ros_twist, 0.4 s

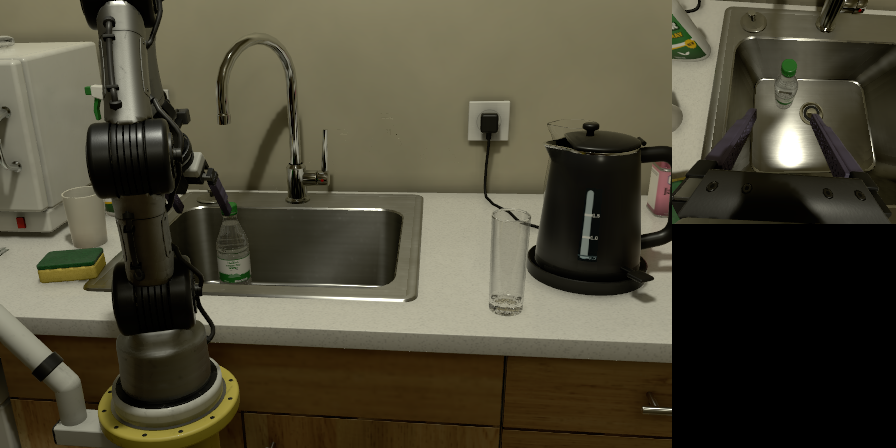R 405 79 249, 60 -4 -79, -8 -100 0, 80. Camera -703 -328 642, 93 14 -35, 14 -99 -3

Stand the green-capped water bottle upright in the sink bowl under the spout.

twist: {linear: {x: -0.027, y: 0.004, z: 0.052}, angular: {x: 0.01, y: 0.02, z: 0.02}}
gripper: {position: 0.080}
